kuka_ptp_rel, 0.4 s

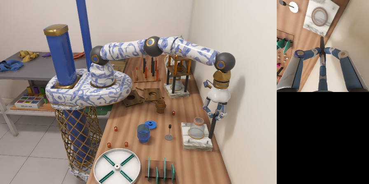R joints 16 69 -44 33 41 83 -33, 646 -307 220, 5 -3 -100, 99 -11 6, 12, tips 0 -15 146, 11 6 146, -12 7 146. Torso joints 587. Base. Camera 368 -997 762, -8 84 -53, 100 9 -1

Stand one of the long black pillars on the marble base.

PTP_REL {A1 0.33, A2 0.87, A3 0.31, A4 -0.50, A5 0.05, A6 -0.53, A7 0.10}
GRIP(0.0)
